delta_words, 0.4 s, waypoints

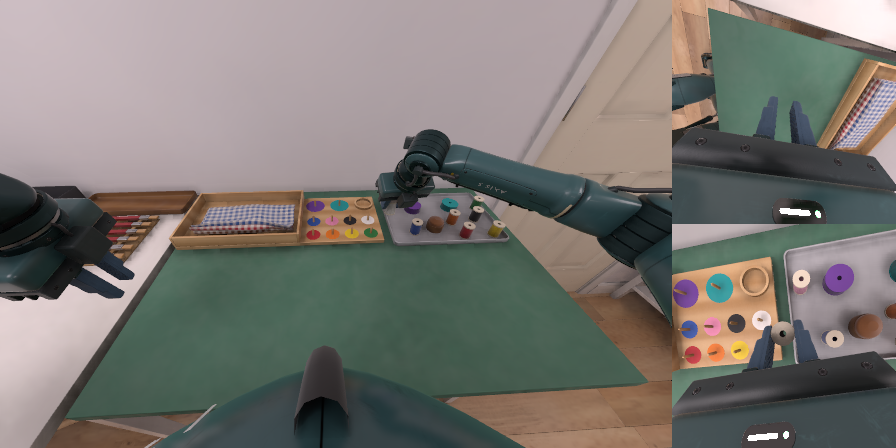R 143 343 467, -5 86 50, 99 -2 13, 27. L -324 284 190, -1 99 15, -4 -15 99, 18. Base. Camera 437, 0 66 75, 100 0 0

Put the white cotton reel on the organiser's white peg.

R left 48 down 11 near 11 tipaway 0 close 3 L right 0 B500500500
